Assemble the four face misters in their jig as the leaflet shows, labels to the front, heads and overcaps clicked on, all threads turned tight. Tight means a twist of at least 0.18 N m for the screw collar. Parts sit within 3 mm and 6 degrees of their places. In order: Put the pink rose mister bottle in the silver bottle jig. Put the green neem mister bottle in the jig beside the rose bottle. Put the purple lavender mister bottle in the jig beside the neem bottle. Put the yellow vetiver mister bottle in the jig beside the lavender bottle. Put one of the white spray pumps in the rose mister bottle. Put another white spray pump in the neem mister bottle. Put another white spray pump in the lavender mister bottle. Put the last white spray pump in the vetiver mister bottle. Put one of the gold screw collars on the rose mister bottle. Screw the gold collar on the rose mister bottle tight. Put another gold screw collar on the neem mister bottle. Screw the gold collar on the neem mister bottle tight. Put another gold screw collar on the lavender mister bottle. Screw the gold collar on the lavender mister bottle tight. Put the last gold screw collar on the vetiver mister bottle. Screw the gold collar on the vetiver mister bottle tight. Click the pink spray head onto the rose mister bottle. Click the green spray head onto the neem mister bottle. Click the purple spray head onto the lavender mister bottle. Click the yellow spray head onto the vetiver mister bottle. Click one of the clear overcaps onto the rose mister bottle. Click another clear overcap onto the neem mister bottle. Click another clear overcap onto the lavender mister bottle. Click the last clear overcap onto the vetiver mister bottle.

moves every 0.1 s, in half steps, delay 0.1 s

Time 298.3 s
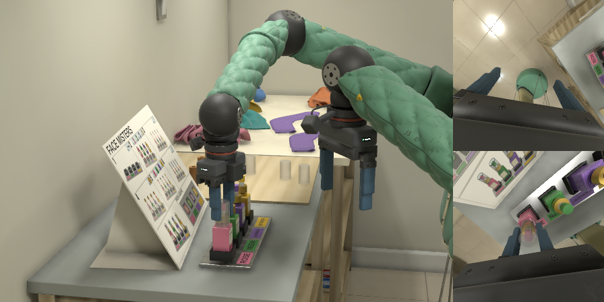C515 R496636622500600500560500580032e538552739 L549604558500600500459500591110e626605476

R502504502
hold
hold
R504494501
R502478500
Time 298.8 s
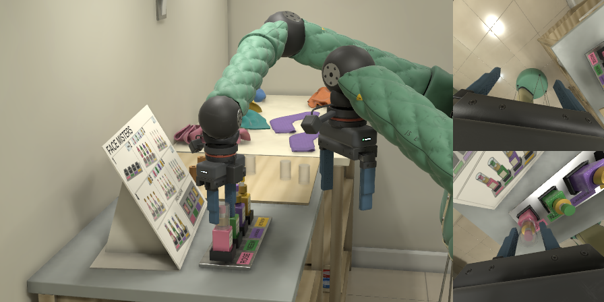C515 R496637622500600500560500580045e538552739 L549604558500600500459500591110e626605476

R502458500
R502436502e508480491
R507424507e513472496
R517430535e514474525
R531454568500500500506e517478557
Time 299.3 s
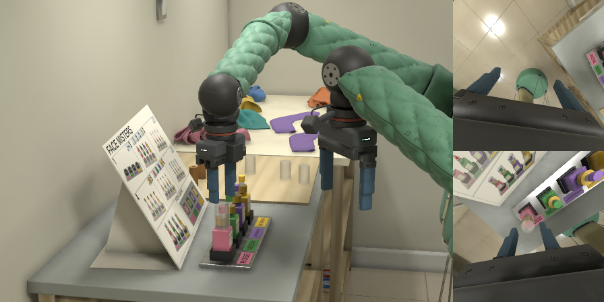C515 R497622625500600500560500580045e542545742 L549605558500600500459500591110e626606476

R539480596e517486582
R543498606e520494590
R545508609e521500595
R547512607e523504593
R547512607e527504596
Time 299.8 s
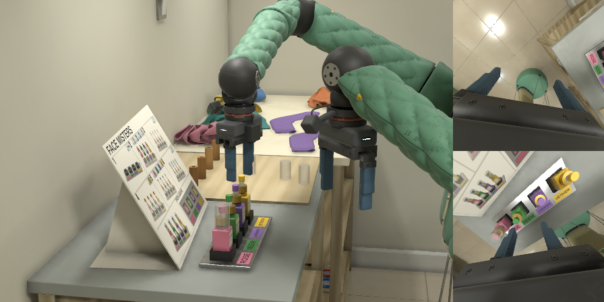C515 R508622651500600500560500580051e549541768 L549604558500600500459500591110e626606476

R547512607e532508592
R547510607e536508593
R545510607e540512592
R545510609e544512592
R547512611e550516593
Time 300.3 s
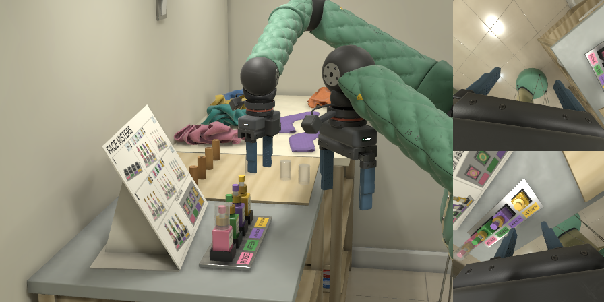C515 R520625678500600500560500580051e562542795 L549604558500600500459500591110e626606476

R549510611e554518594
R547512607e556522590
R545510607e562524589
R545510607e567526586
R547510609e575530589
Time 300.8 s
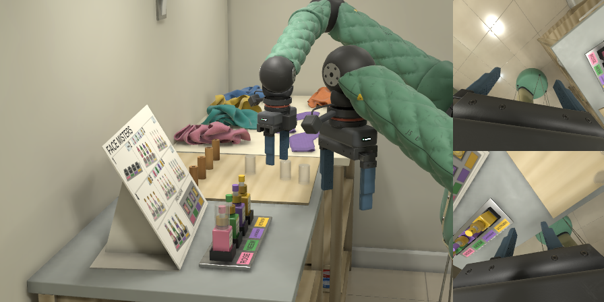C515 R532629706500600500560500580051e580547821 L549604558500600500459500591110e627606476

R547510607e576534583
R547512609e582538582
R547512609e590542582
R545512607e593544576
R545514607e598550573
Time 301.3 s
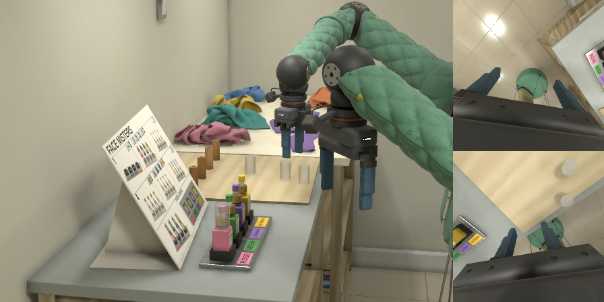C515 R544632734500600500560500580051e605557843 L549604558500600500459500591110e627606476

R541516594e588548559
R536522579e572548546
R524526554e546536530
R513528533
R506518515
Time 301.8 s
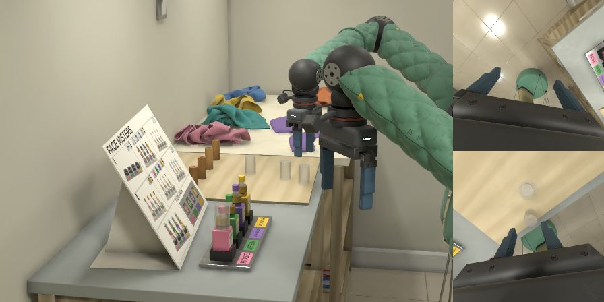C515 R551639751500600500560500580051e622568854 L549604558500600500459500591110e627606476

hold
hold
hold
hold
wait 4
R502512500
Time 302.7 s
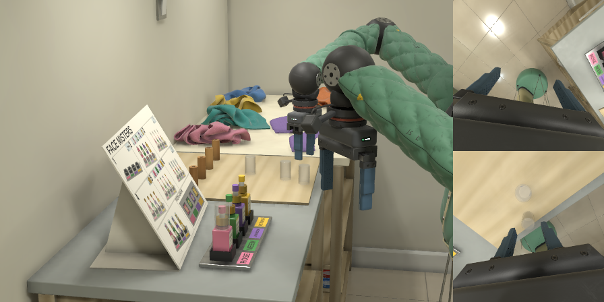C515 R551639752500600500560500580051e623568855 L549604558500600500459500591110e627606476

R502528500
R504544503
R504550503
R504546503e486510498
R502536500e486506498
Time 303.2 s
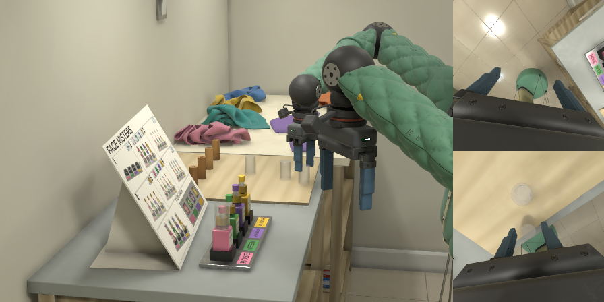C515 R552650752500600500560500580051e621572855 L549604558500600500459500591110e627606476

R502520500
R502514500
hold
hold
R502498502500500500460
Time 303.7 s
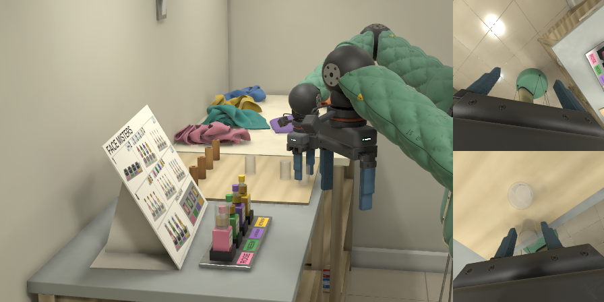C515 R551654752500600500560500580051e620573855 L549604558500600500459500591110e627606476

R502498502500500500460
R504498501500500500460
R504498501500500500490
R502498500500500500490
R502498502500500500490
hold
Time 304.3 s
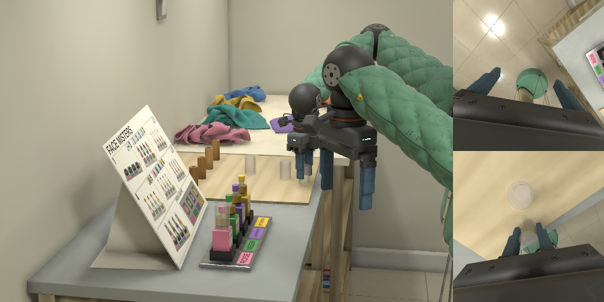C515 R551654752500600500560499580031e620573855 L549604558500600500459500591110e627606476

hold
R502498500
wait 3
R502484502
R500468498
R490450474
R476442446e439450462
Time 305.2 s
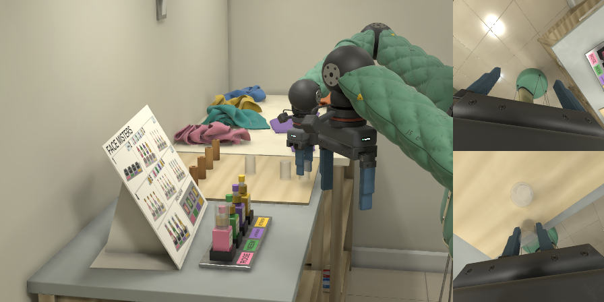C515 R551648750500600500560500580031e618571854 L550604558500600500459500591110e627606476

R465448419e412442445
R457458406e399444433
R457468402e396454426
R457468404e403458423
R457470402498500502500e407462422
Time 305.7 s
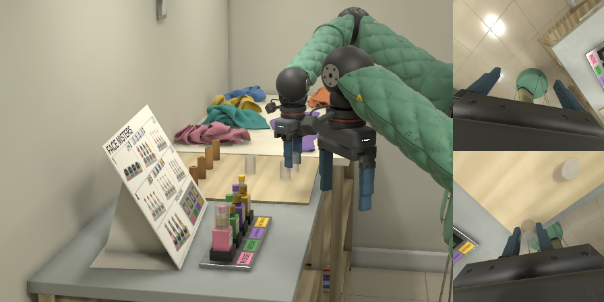C515 R539638727501600501560499580031e594557837 L549605558500600500459500591110e627606476

R458470400e409464414
R457470402e415468413
R458470400e419472410
R456470400e422476404
R457470402e428482407
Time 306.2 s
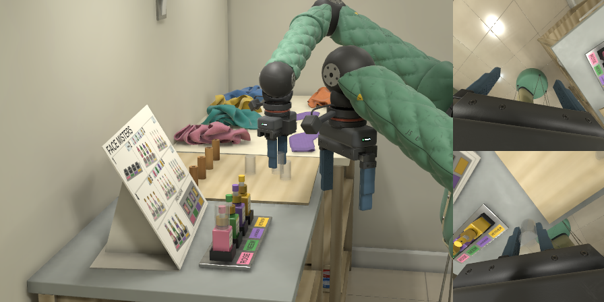C515 R527631700501600501560499580031e574547814 L549605558500600500459500591110e627606476

R455468402e433484404
R457470402e437486403
R457470402e443488404
R458468400e445490400
R457470402e448494398
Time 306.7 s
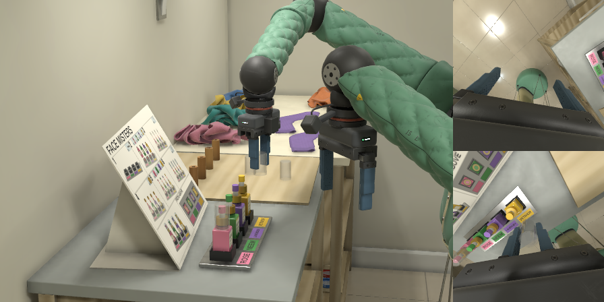C515 R515624674501600500560499580031e559542790 L549604558500600500459500591110e626606476

R457468402e452496397
R457470402e456500398
R457472404e458504396
R462478411e463508401
R468488424e469512414
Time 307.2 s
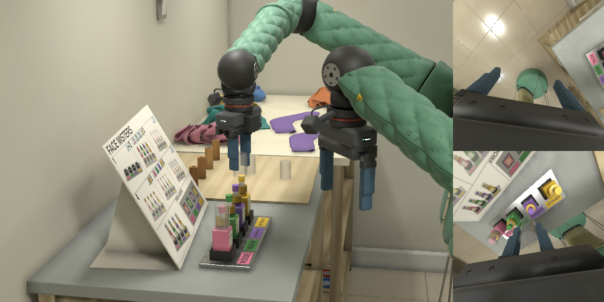C515 R503617649501600501560499580031e549541765 L549604558500600500459500591110e626606476

R476504446
R485514467
R496512487
hold
hold
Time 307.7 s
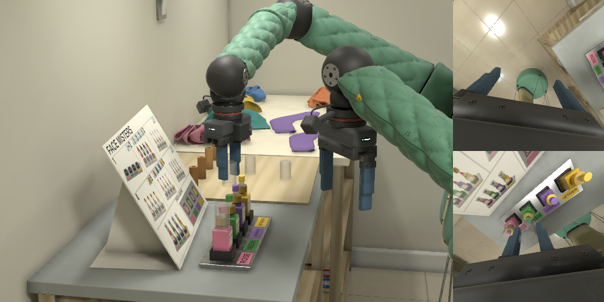C515 R500619640500600500560500580031e545543757 L549604558500600500459500591110e626606476

hold
R502498502
hold
hold
hold
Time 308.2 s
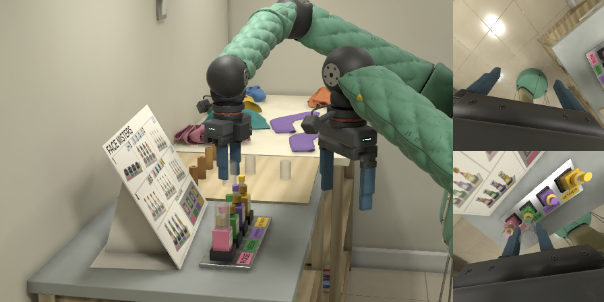C515 R500619640500600500560500580031e545543757 L549604558500600500459500591110e626606476

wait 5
R502508502
R499520504
R499536504
R502542502
R502540500e486522486
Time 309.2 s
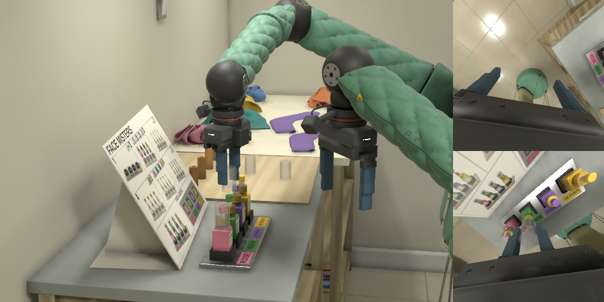C515 R499625641500600500560500580031e544547757 L549604558500600500459500591110e626606476

R502530500
R504520501
R504512503
R502504502
hold
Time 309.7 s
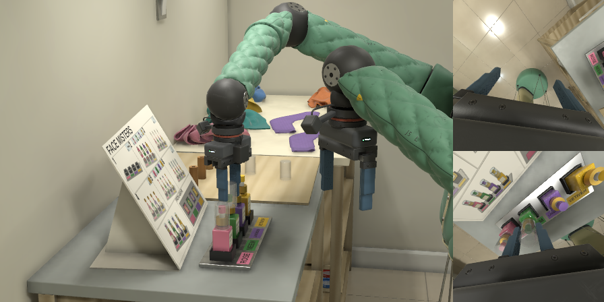C515 R499632641500600500560500580031e543548757 L549604558500600500459500591110e626606476

hold
hold
R502508500
R504518501
R504524503
R502520502
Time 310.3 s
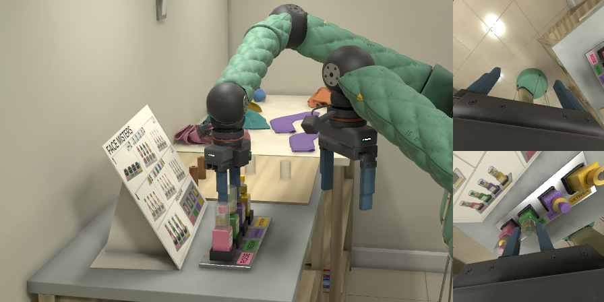C515 R499635641500600500560500580031e542550757 L549604558500600500459500591110e626606476

R502514502
R504510501
R504510503
R502512502
hold
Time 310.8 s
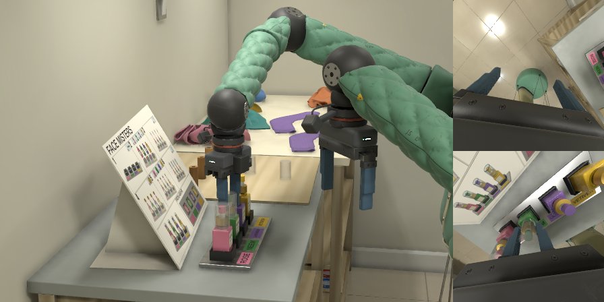C515 R499637641500600500560500580031e541552757 L550604558500600500459500591110e626606476

R502510502
R502502502
R502494502e498498488
R504488503e500494488
R504486501e498498489
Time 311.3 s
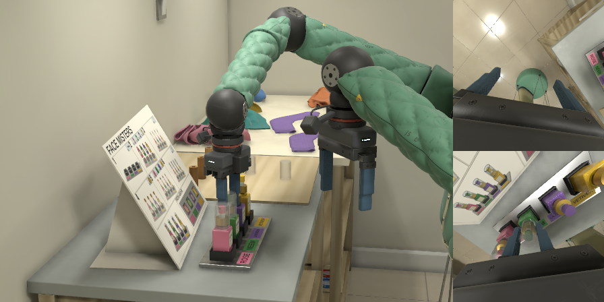C515 R499636641501600500560500580031e542550756 L549605558500600500459500591110e626606476

R504488501
hold
hold
R502496502
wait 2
R504502503
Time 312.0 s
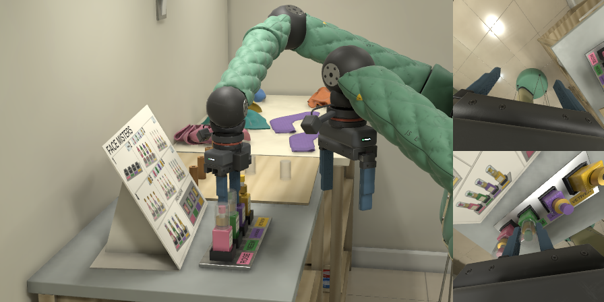C515 R499635641500600500560500580031e542550756 L549604558500600500459500591110e626605476

R504506503500500500514
R502504502
hold
hold
R504494501
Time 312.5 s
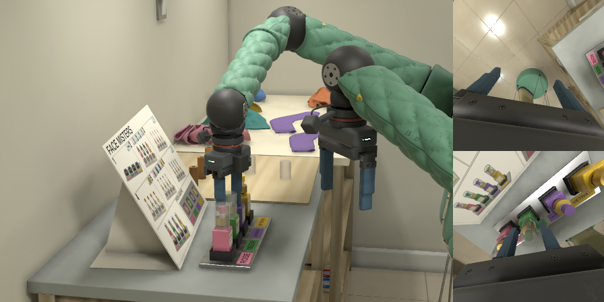C515 R499637641500600500560500580045e541551757 L549604558500600500459500591110e626605476

R504480501
R502460500
R502436502
R505424509e512474498
R512434536e520472524
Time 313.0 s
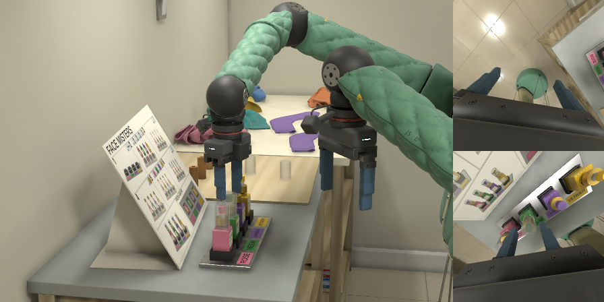C515 R499626641500600500560500580045e544546758 L549604558500600500459500591110e626605476

R523454569500500500505
R531480598
R535498607e528502590
R537510611e534504593
R539512612e537508595
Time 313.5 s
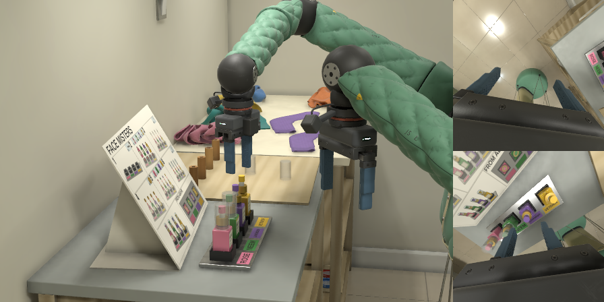C515 R507621664500600500560500580050e554542780 L549604558500600500459500591110e626605476

R537514609e538516591
R537512609e542516592
R537512611e548518591
R537510609e550520589
R537512609e555524588
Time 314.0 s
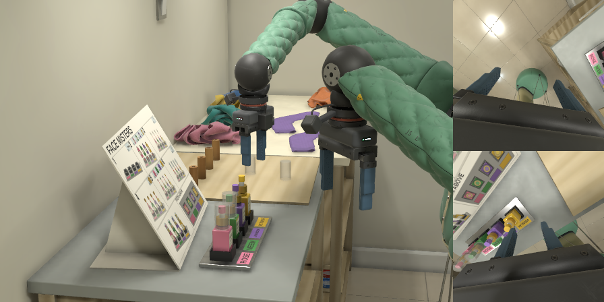C515 R516625693500600500560500580050e568546806 L549604558500600500459500591110e626606476

R537510609e559524587
R539512612e565528586
R538512614e571528585
R537514609e572532581
R537512611e577536577
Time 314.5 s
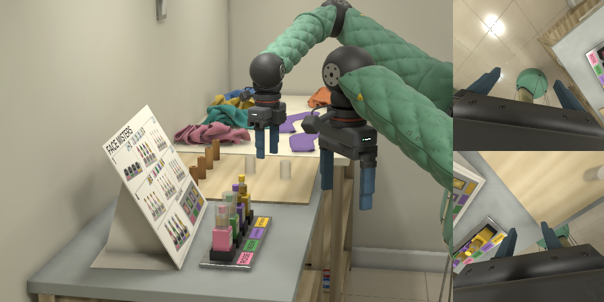C515 R526629721500600500559500580050e587552830 L549604558500600500459500591110e627606476

R538512614e583540576
R537512611e586540571
R535512609e585542564
R536514605e585546561
R533520597e579546551
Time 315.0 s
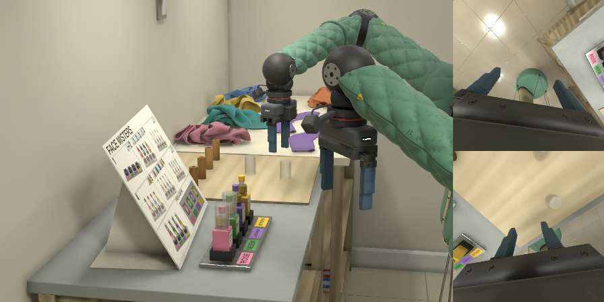C515 R535633750500600500560500580050e612563849 L549604558500600500459500591110e627606476

R529524582e567542539
R519526556e543532525
R511526534
R506516515
hold
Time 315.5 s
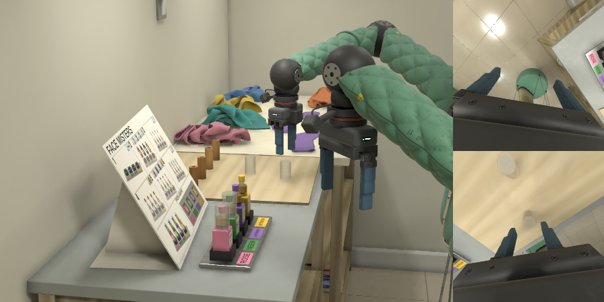C515 R539639763500600500560500580050e624571856 L549604558500600500459500591110e627606476

hold
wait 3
R500500500
hold
R502498500
hold
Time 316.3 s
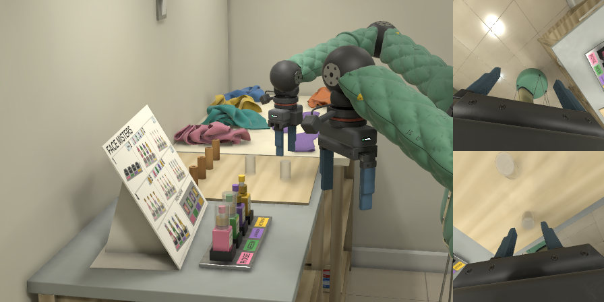C515 R539639763500600500560500580050e624571856 L549604558500600500459500591110e627606476

hold
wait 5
R502512502
R502528502
R502544502
R502550502
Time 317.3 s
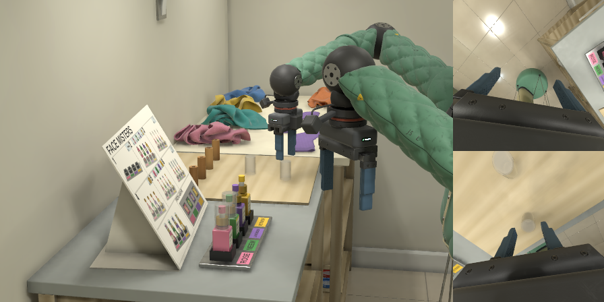C515 R539645763500600500560500580050e623573856 L549604558500600500459500591110e627606476

R504548501e484512497
R502536500
R502522500
R504512503
R504504503
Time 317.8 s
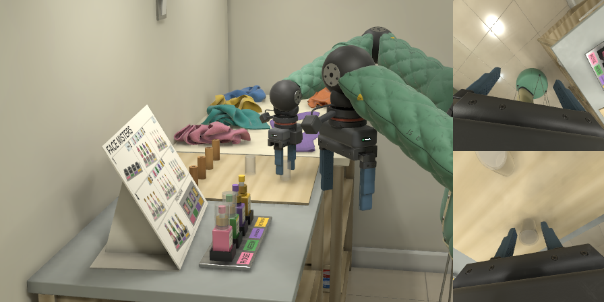C515 R539654763500600500560499580050e621576856 L549604558500600500459500591110e627606476

hold
hold
R502498500500500500460
R502498500500500500460
R502498502500500502460
R502498502500500502460
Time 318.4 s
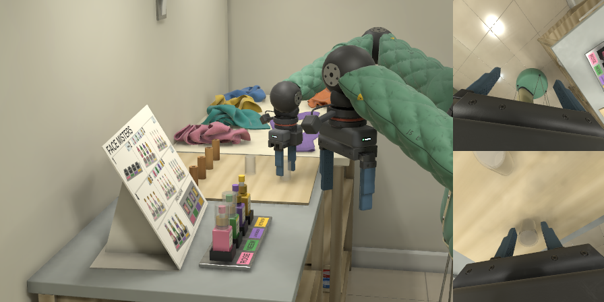C515 R539654763500600500560499580036e621576856 L549604558500600500459500591110e627606476

R502498502500500500490
R502498500500500500490
R502498500500500500490
hold
hold
hold
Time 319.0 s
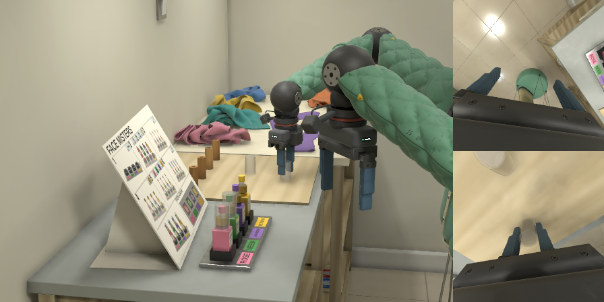C515 R539654763500600500560500580031e621576856 L549604558500600500459500591110e627606476

hold
R502482502
R501466496
R492450472
R483442444e445454467
R473446419e421444453
R469456406e408448442
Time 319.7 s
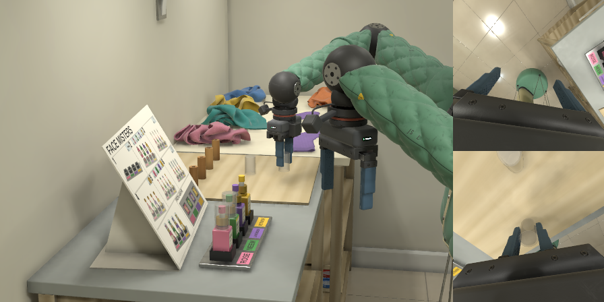C515 R537644755500600501560500580031e613568851 L549604558500600500459500591110e627606476

R466464397e401452435
R468466398e404456430
R468466398e408462428
R468466400e413464425
R470468400e416466421
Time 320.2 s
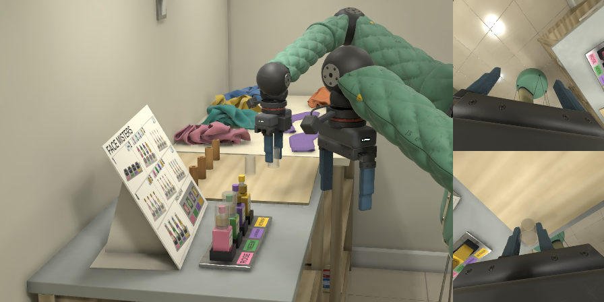C515 R527635728500600501560499580031e589556833 L549604558500600500459500591110e627606476

R470468400e420468418
R468466400e425472415
R468468398e427474411
R468466398e430476408
R468466398e434478406
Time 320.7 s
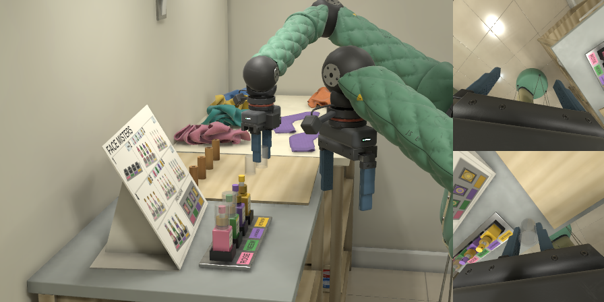C515 R518627701500600501560499580031e570547811 L549604558500600500459500591110e627606476

R468466400e439484405
R468466400e443486404
R468468400e445486400
R468470398e450488399
R472476408e456496408
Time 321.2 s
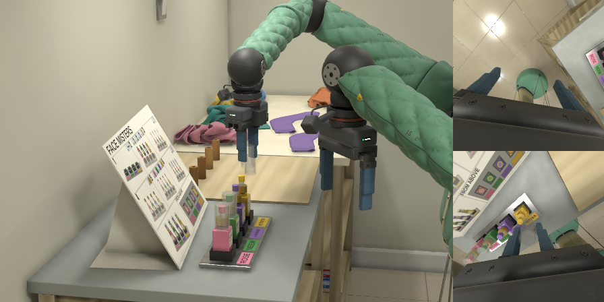C515 R509619675501600501560499580031e557542787 L549604558500600500459500591110e627606476

R475486419e461504417
R482502446e469510440
R491512468
R498510488
hold
